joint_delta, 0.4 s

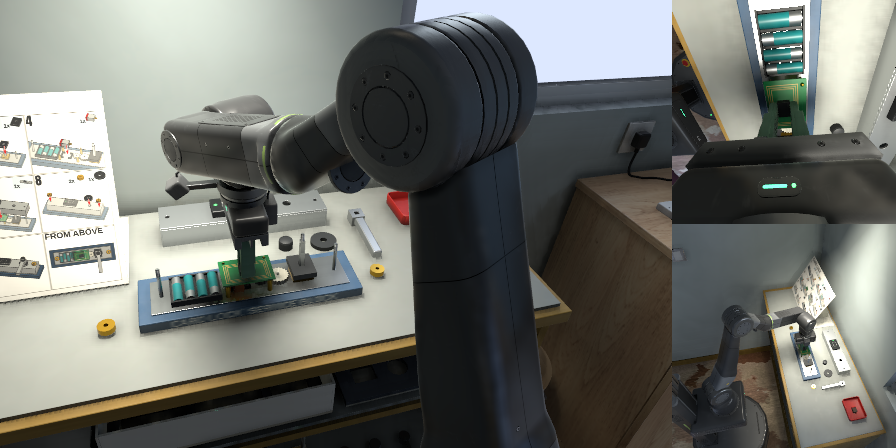R joints -25 33 76 0 71 -65, 558 161 74, 0 0 -100, 100 0 0, 17. Torso joints 333. Base. Camera -51 255 587, 76 -29 -58, -31 -95 7

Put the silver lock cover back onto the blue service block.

R500502503500495500540 B500500500
